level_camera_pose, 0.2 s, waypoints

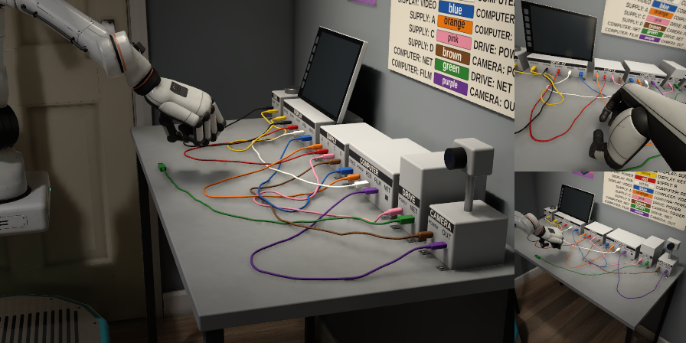R -148 458 1633, 5 92 40, 100 -2 -9, 9, tips 25 45 155, 25 89 157, 9 62 105, -14 57 94, -30 56 85. Base. Camera 1327, 0 31 95, 100 1 0
R463614658505592540600498491009t500500500i500500500m500500500r500500500l500500500 B500500500

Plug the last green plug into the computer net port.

R452617656495591542599500512009m500500499
